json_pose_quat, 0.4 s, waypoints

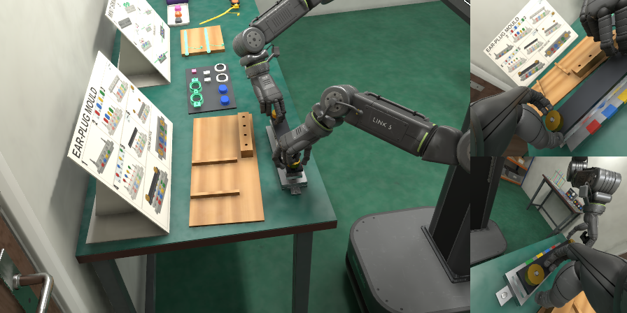R 506 -91 80, 0 -1 -100, -35 94 -1, 42, tips 9 11 104, 20 66 106, 6 65 106, -9 34 55, -18 33 50. L 494 101 77, 0 0 -100, -100 7 0, 40, tips 13 -13 105, 20 -65 105, 5 -66 106, -9 -34 55, -18 -33 50. Base. Camera 678 887 812, -4 -75 -66, -99 12 -7
{"right": {"position": [0.506, -0.091, 0.080], "rotation": [0.001, -0.176, 0.984, -0.003], "gripper": 0.042, "thumb": [0.009, 0.011, 0.104], "index": [0.020, 0.066, 0.106], "middle": [0.006, 0.065, 0.106], "ring": [-0.009, 0.034, 0.055], "little": [-0.018, 0.033, 0.050]}, "left": {"position": [0.494, 0.101, 0.077], "rotation": [0.000, -0.681, 0.732, -0.001], "gripper": 0.040, "thumb": [0.013, -0.013, 0.105], "index": [0.020, -0.065, 0.105], "middle": [0.005, -0.066, 0.106], "ring": [-0.009, -0.034, 0.055], "little": [-0.018, -0.033, 0.050]}, "base": [0.000, 0.000, 0.000]}

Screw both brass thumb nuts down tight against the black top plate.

{"right": {"position": [0.489, -0.105, 0.080], "rotation": [0.001, -0.176, 0.984, -0.004], "gripper": 0.040, "thumb": [0.012, 0.013, 0.104], "little": [-0.018, 0.033, 0.049]}, "left": {"position": [0.494, 0.100, 0.077], "index": [0.020, -0.066, 0.106], "middle": [0.006, -0.065, 0.106], "little": [-0.018, -0.033, 0.049]}}
